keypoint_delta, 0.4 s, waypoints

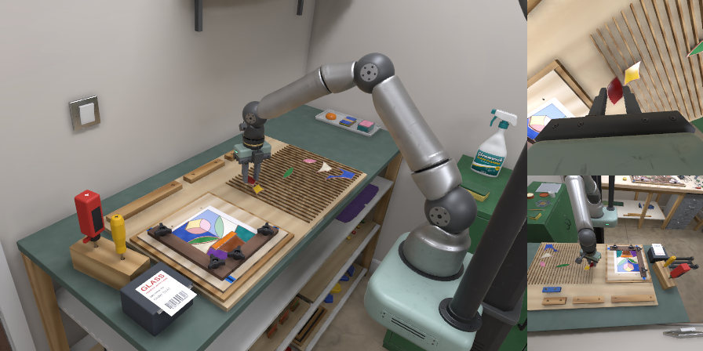R 14 672 1110, 1 100 1, 88 -1 48, 29. Base. Camera 762, 4 51 86, 100 -8 0

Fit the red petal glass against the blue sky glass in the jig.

R438497409532500505466500493 B500500500
